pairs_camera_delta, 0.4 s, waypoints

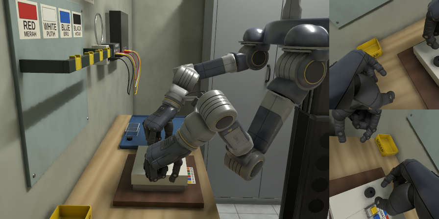R -16 126 836, -1 96 27, -77 16 -61, 12, tips 15 29 125, 16 67 125, 6 45 63, -10 43 56, -22 41 51. L -7 171 699, -1 86 50, 100 2 -1, 21, tips 15 -21 124, 15 -72 125, 6 -44 74, -10 -40 66, -21 -39 60. Base. Camera 483, 2 -96 -26

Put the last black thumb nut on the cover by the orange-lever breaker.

R: position x=-25 y=-70 z=+60 rotation rx=+0.1 ry=+0.0 rz=-0.1 grip=+16 thumb thumb_x=+0 thumb_y=-12 thumb_z=+0 index index_x=+0 index_y=+9 index_z=+0 middle middle_x=+0 middle_y=-1 middle_z=+10 ring ring_x=+0 ring_y=-3 ring_z=+7 little little_x=+0 little_y=-1 little_z=+4 | L: position x=+0 y=+0 z=+0 rotation rx=+0.0 ry=-0.1 rz=-0.1 grip=+1 thumb thumb_x=+0 thumb_y=+0 thumb_z=+0 index index_x=-1 index_y=+0 index_z=+0 middle middle_x=+0 middle_y=+0 middle_z=+0 ring ring_x=+0 ring_y=+0 ring_z=+0 little little_x=+1 little_y=+0 little_z=+0
